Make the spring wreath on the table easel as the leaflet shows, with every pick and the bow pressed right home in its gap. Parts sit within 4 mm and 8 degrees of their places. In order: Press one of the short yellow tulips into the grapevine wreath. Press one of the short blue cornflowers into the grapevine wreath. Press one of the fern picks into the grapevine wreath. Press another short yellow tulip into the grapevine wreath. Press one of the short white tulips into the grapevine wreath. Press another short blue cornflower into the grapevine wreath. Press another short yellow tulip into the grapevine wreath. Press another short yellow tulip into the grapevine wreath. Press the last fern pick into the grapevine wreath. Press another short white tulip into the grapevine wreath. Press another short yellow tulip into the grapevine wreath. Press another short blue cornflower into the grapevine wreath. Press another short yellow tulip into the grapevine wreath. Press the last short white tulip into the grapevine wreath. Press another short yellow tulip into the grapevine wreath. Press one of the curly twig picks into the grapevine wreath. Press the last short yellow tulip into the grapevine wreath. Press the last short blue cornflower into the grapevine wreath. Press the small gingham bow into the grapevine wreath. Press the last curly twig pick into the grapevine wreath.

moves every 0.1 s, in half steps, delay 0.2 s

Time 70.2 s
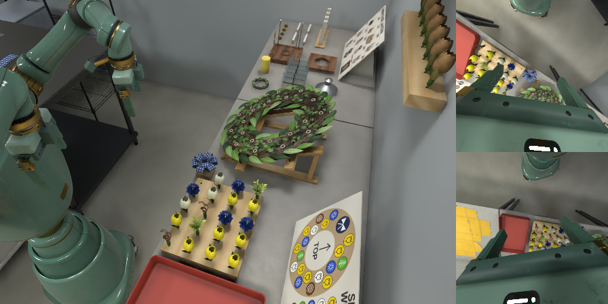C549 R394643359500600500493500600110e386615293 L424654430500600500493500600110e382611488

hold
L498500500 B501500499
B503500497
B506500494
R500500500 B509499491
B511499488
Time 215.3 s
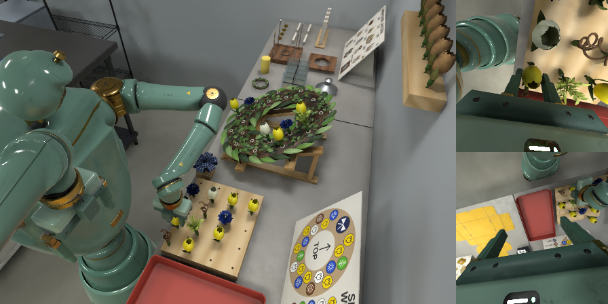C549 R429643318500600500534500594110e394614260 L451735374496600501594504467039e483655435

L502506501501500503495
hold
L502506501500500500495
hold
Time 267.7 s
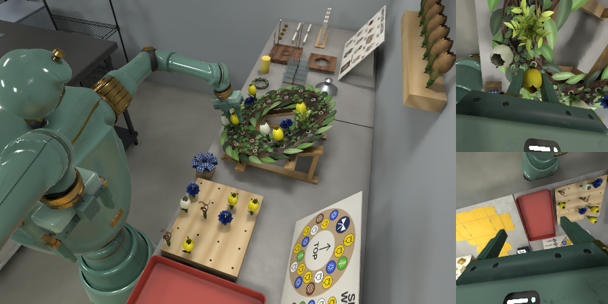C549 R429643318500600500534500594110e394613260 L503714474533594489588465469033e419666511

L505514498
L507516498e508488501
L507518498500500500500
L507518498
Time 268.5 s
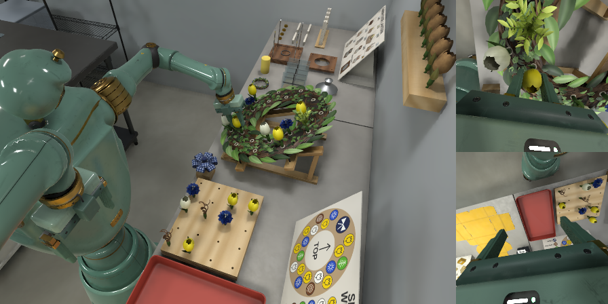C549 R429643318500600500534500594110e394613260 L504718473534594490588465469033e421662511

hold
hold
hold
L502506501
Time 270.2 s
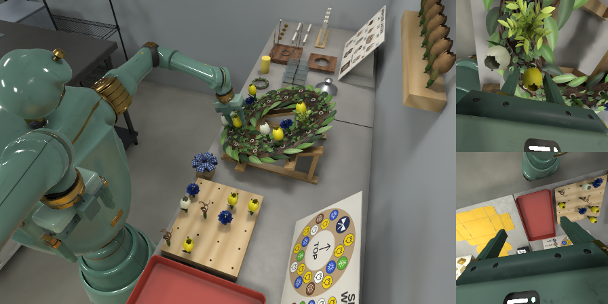C549 R429643318500600500534500594110e394613260 L504716473533594490588465469047e420661511

L474444501
L472434479
L472432454499500502500
L478446428500500504500
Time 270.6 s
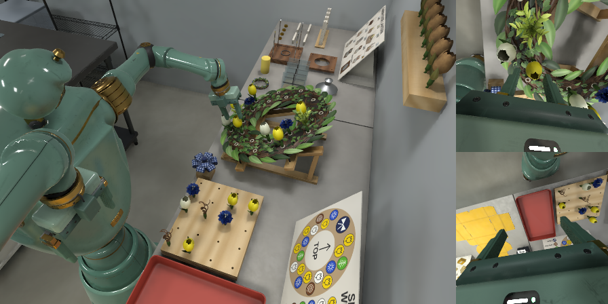C549 R429643318500600500534500594110e394613260 L499707474534594490588465469047e416662512

L486464412502500505500
L493478404502500507500
L498486401501500509512
L496494401502502511500
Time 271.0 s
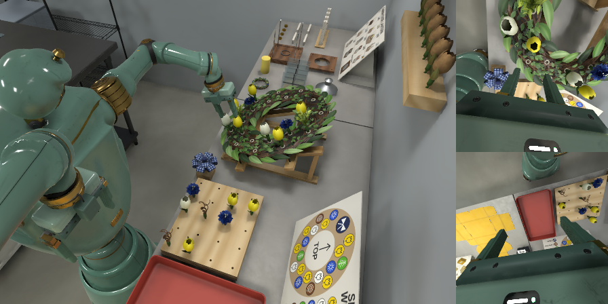C549 R429643318500600500534500594110e394613260 L495696461532594490589467469047e422657511

L496500402504502512500
L492506401503500514500
Re500500500 L492510401501500513500e590460442
L494518402503500514500
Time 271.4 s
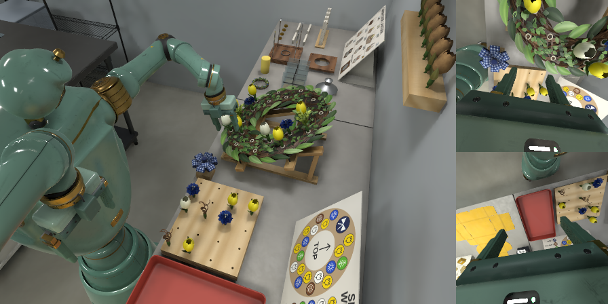C549 R429643318500600500534500594110e394613260 L494695441525597493591474468059e440649504

L496522407504500512500
L494530406503500514500
L495534409501502513500
L496538407502502511500
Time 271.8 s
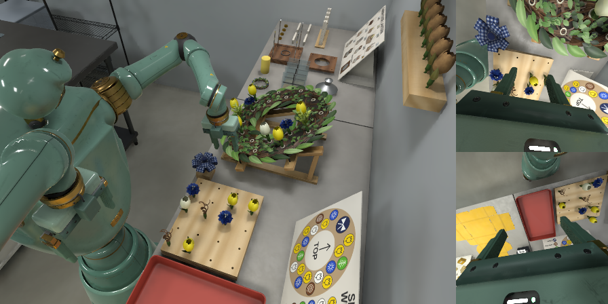C549 R429643318500600500534500594110e394613260 L493698420515599496593484468059e459642490

L496538407502500511500
L495538409503500510500
L494540412501500509500e541506406
L495546417500500506500
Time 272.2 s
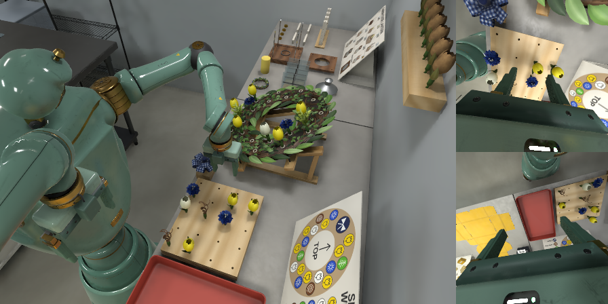C549 R429643318500600500534500594110e394613260 L492706401506600499594494467059e473641472

L497552422499500504500
L498560442499500502500
L500564460
L501562479
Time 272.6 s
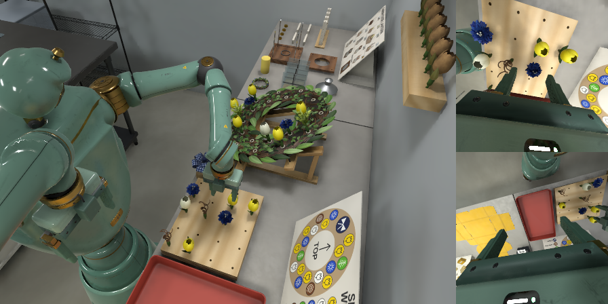C549 R429643318500600500534500594110e394613260 L491716384500600500595500467059e480644453

L501556492
L503550499
L504546501
L503540503
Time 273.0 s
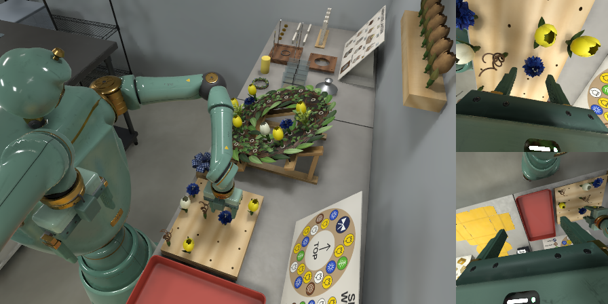C549 R429643318500600500534500594110e394613260 L491728378500600500595500467059e482651446

L501536503
L499526502
L499516502
hold
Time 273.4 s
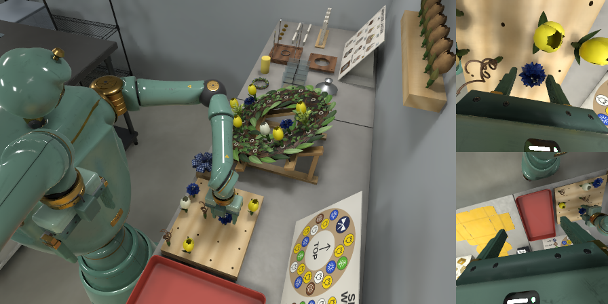C549 R429643318500600500534500594110e394613260 L491737378500600500595500467059e482657445

hold
hold
L500500500500500500497
hold
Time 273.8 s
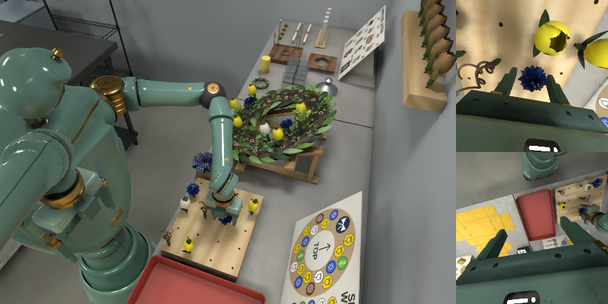C549 R429643318500600500534500594110e394613260 L491739378500600500595500467059e482659445

L500500500500500500497
hold
L500498500500500500497
hold
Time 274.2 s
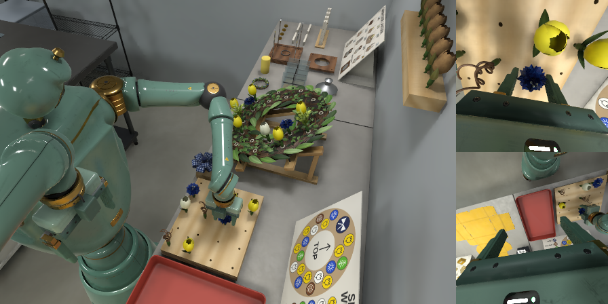C549 R429643318500600500534500594110e394613260 L491740378500600500595500467054e482659445

hold
L497498501500500500497
hold
L500500500500500500497
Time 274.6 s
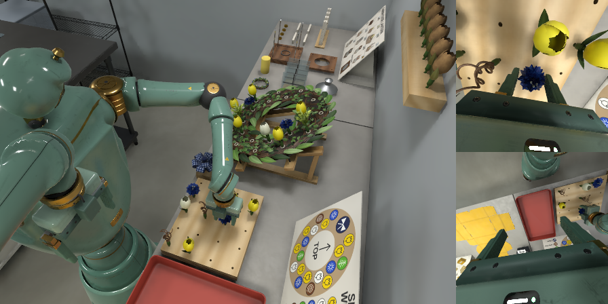C549 R429643318500600500534500594110e394613260 L492740378500600500595500467051e482659445

L500500500
L500500500500500500497
hold
L500498500500500500497
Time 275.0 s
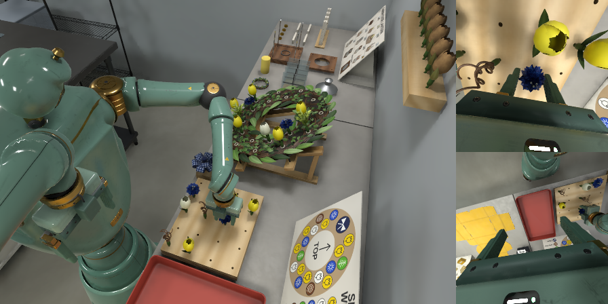C549 R429643318500600500534500594110e394613260 L492740378500600500595500467048e482659445

hold
L498494499500500500497
L498488499
L500478500500500500497
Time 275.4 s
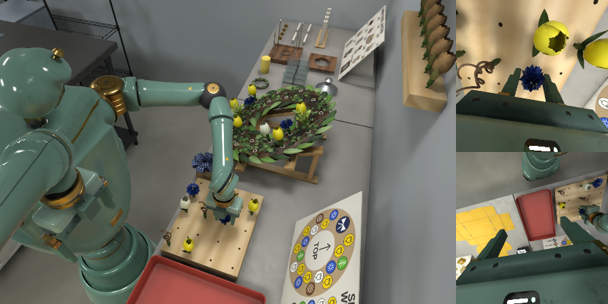C549 R429643318500600500534500594110e394613260 L492739378500600500595500467044e482659445

L500470500
L500464500
L500458500500500500497
L500450500
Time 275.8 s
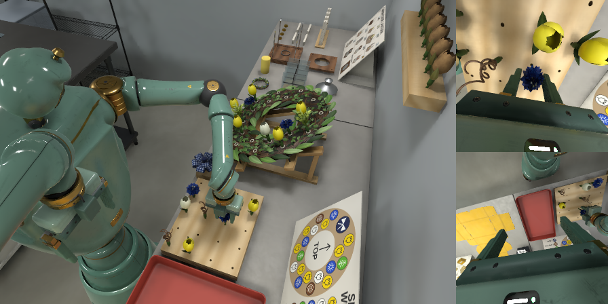C549 R429643318500600500534500594110e394613260 L492736378500600500595500467042e482656445

L500440500
L497428501500500500497
L498416506
L500410513
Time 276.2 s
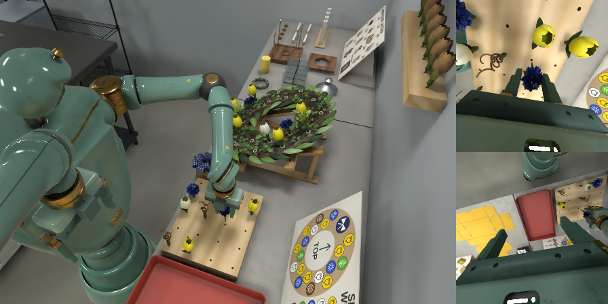C549 R429643318500600500534500594110e394613260 L492725378500600500595500467040e482650447

L503410520500502500497
L505414534501500498500
L504420546500500496500
L503430561498500493500
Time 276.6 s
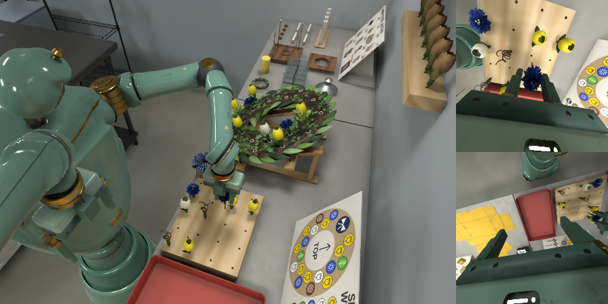C549 R429643318500600500534500594110e394613260 L492707380501600499594499467037e480640451

L501440571496500492497
L502450582495500490500
L500456585496500488500
L502462586496500488500
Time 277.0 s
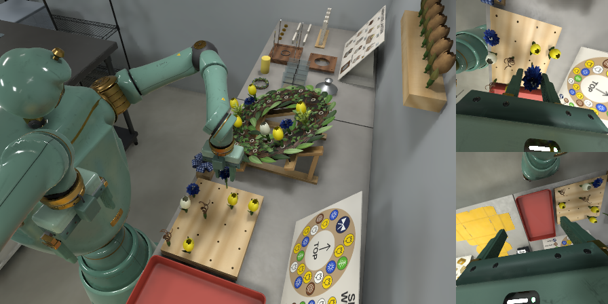C549 R429643318500600500534500594110e394613260 L493693392506600497594494467036e475633464

L501464590496500488497
L499468589496500488500
L500470592495500485500
L498476591495500485500
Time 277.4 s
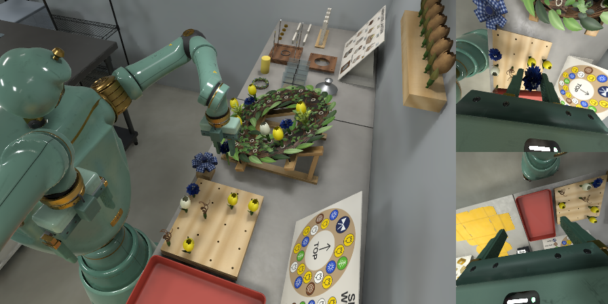C549 R429643318500600500534500594110e394613260 L493684409515599493593484467034e464634482

L493480593497500486500
L489488594497500486500
L486494595497500486500
L480506593496500488500
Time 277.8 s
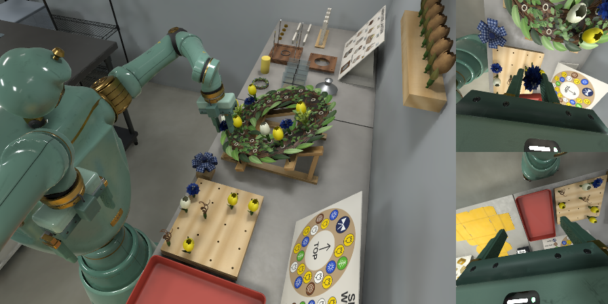C549 R429643318500600500534500594110e394613260 L493679428525596489591473468034e449641498

L477518592497500490500e400574540
L477536585496500492500
L486550578498500493500
L497562561500498496500
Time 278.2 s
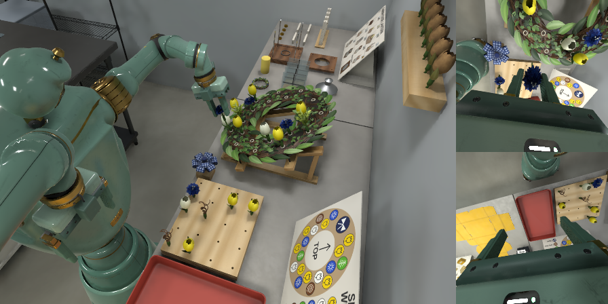C549 R429643318500600500534500594110e394613260 L489680447533593486588464469034e429654509

L507572539e455544500
L517572517501500498500
L523566502
L521556495
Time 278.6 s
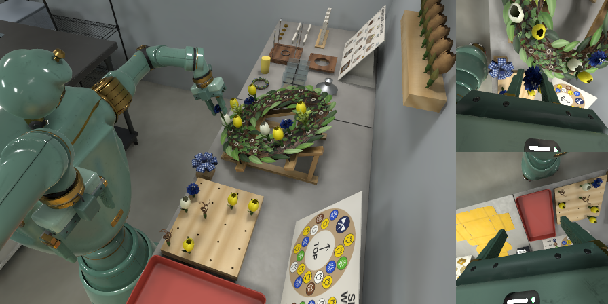C549 R429643318500600500534500594110e394613260 L488692460537592484587460470034e414666511

L517546494
L515536493e510504497
L513534494
L510526495
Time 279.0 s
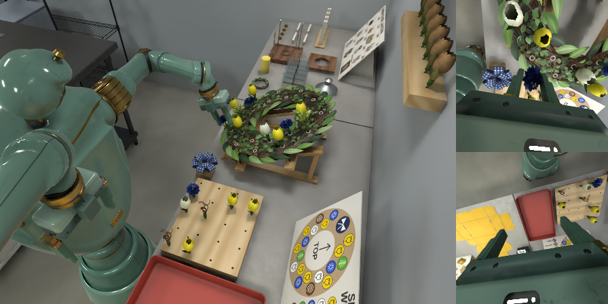C549 R429643318500600500534500594110e394613260 L492704460537592485586460469034e415667511

L505520498
L503510499
hold
hold
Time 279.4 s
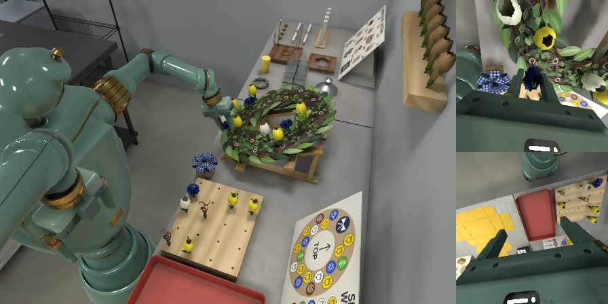C549 R429643318500600500534500594110e394613260 L494710459537592485586460470034e416667511

hold
L500502500e501492503
L503506499498500499500
L505508498
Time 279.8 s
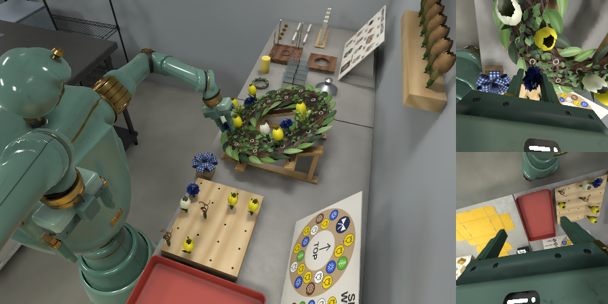C549 R429643318500600500534500594110e394613260 L495711459537591485586460470034e416667511

L507506498e503486503
L504508500
L503508499
L503508497
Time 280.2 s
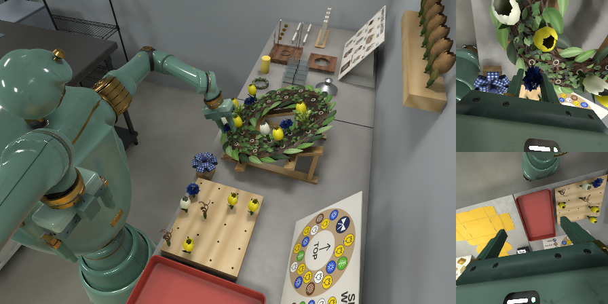C549 R429643318500600500534500594110e394613260 L496713459538591484586459470034e417665511

L504510500
L504510500e506488502
L503512497
L503512497
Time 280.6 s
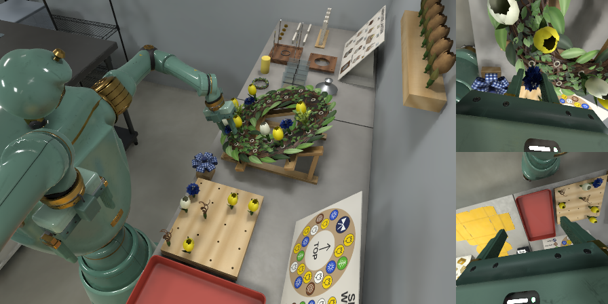C549 R429643318500600500534500594110e394613260 L497715458538591484586459470034e418664511

L505510498
L503510499
L503510499e507490498
L505512498
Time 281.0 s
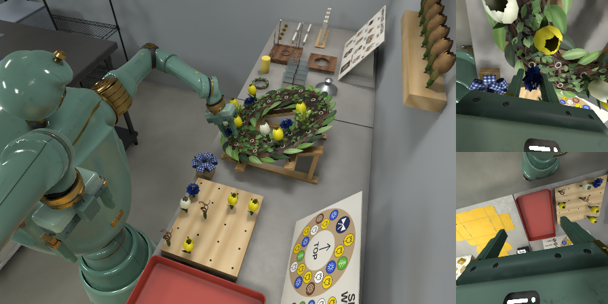C549 R429643318500600500534500594110e394613260 L497717458538591484586459470034e420662511

L505510498
L504512500
L506514500
L507516498e511488500
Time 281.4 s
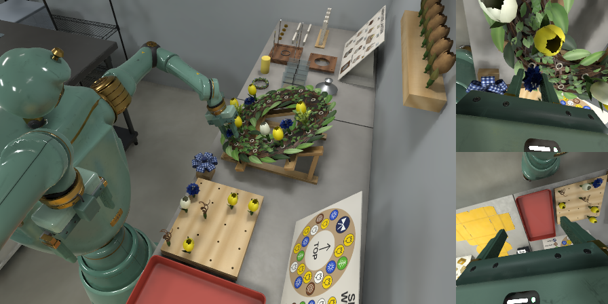C549 R429643318500600500534500594110e394613260 L498719457538591484586459470034e421661511

L505514498500500500500
L505514498
L507514498
L507516498
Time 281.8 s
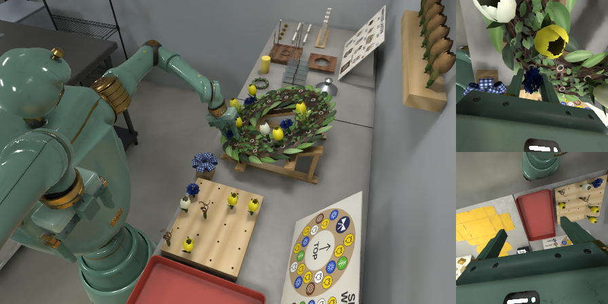C549 R429643318500600500534500594110e394613260 L499721457538591484586459470034e423659511

L507516498
L507516498
L505510498
hold
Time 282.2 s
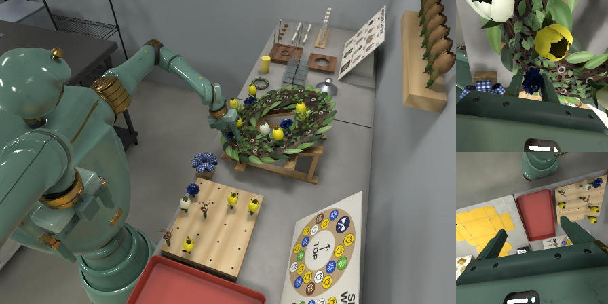C549 R429643318500600500534500594110e394613260 L500723457538591484586459470034e424659510

hold
L500502500500500500497
L500500500
hold
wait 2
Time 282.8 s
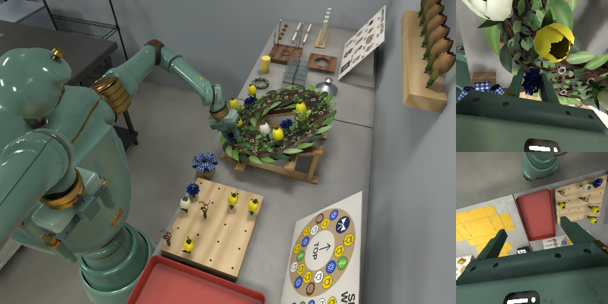C549 R429643318500600500534500594110e394613260 L500724457538591484586459470033e425658510

L500500500500500500527
hold
hold
hold
hold
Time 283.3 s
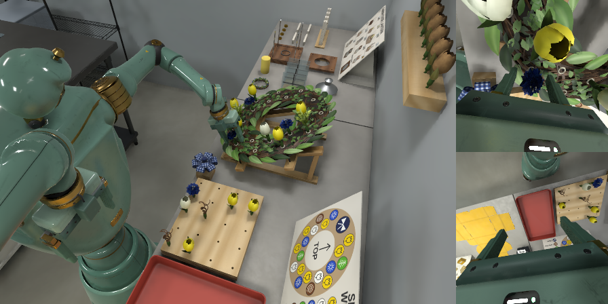C549 R429643318500600500534500594110e394613260 L501724457538591484586459470059e425658510

hold
L496494500
L490486503
L485474505e481498506
L483464506
L479452509
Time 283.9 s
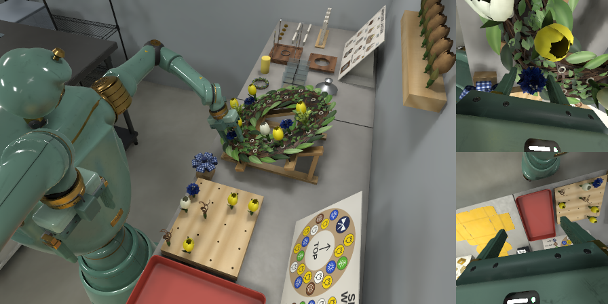C549 R429643318500600500534500594110e394613260 L500723457538591484586459470059e424659510

L475440510
L470426506
L470420493499500502500
L481426465500500504500
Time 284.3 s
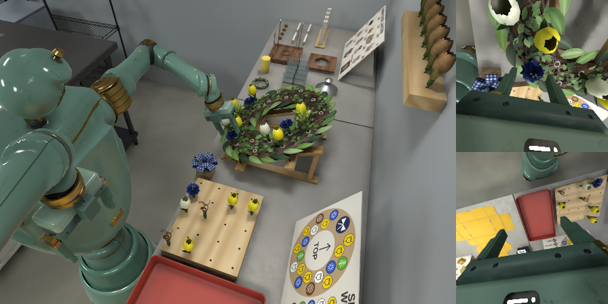C549 R429643318500600500534500594110e394613260 L495713459538591484586459470059e417659512

L493436438502500505500
L510454416504500508500
L517470408503500510497
L512486404503500510500
